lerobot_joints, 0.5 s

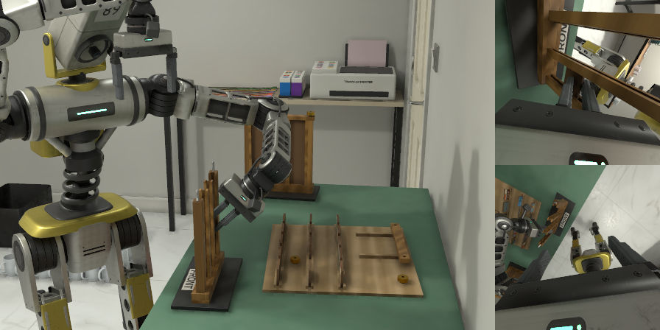R joints 143 6 -100 77 -38 98 -109, 340 31 489, 0 0 -100, 0 -100 0, 110. L joints 61 65 -77 104 -60 85 -10, 309 209 135, -48 -53 -70, -47 -51 72, 17. Torso joints 473. Base. Camera 1604 -609 762, -78 55 -30, 58 81 -1
{"right_j1.pos": 142.5, "right_j2.pos": 5.7, "right_j3.pos": -100.2, "right_j4.pos": 77.4, "right_j5.pos": -38.3, "right_j6.pos": 98.1, "right_j7.pos": -109.3, "right_grip.pos": 100, "left_j1.pos": 60.8, "left_j2.pos": 64.5, "left_j3.pos": -77.5, "left_j4.pos": 103.8, "left_j5.pos": -59.5, "left_j6.pos": 84.7, "left_j7.pos": -9.7, "left_grip.pos": 15, "t1.pos": 472.9, "forward.pos": 0.0, "left.pos": 0.0, "turn_left.pos": 0.0}

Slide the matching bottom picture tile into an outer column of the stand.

{"right_j1.pos": 142.5, "right_j2.pos": 5.8, "right_j3.pos": -100.2, "right_j4.pos": 77.5, "right_j5.pos": -38.3, "right_j6.pos": 98.1, "right_j7.pos": -109.3, "right_grip.pos": 100, "left_j1.pos": 55.0, "left_j2.pos": 60.9, "left_j3.pos": -79.9, "left_j4.pos": 98.1, "left_j5.pos": -63.4, "left_j6.pos": 80.0, "left_j7.pos": -15.2, "left_grip.pos": 13, "t1.pos": 472.8, "forward.pos": 0.0, "left.pos": 0.0, "turn_left.pos": 0.0}
